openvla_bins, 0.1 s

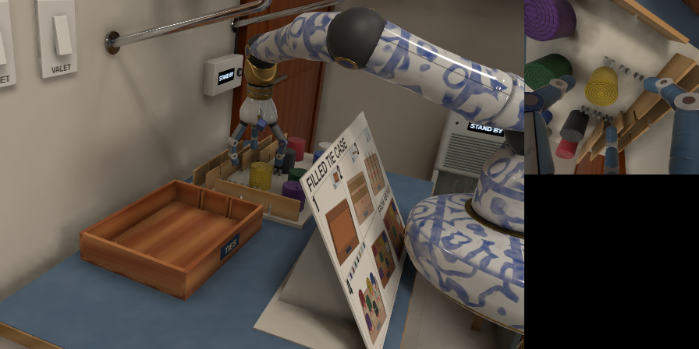R -16 -48 1192, -7 88 48, -90 -26 36, 98, tips 0 -60 147, 48 28 147, -47 27 147. Base. Camera 1337, 10 -92 -39

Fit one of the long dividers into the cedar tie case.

116 121 136 122 125 128 143 128 130 128 125 127 128 131 127 128 128 128 128
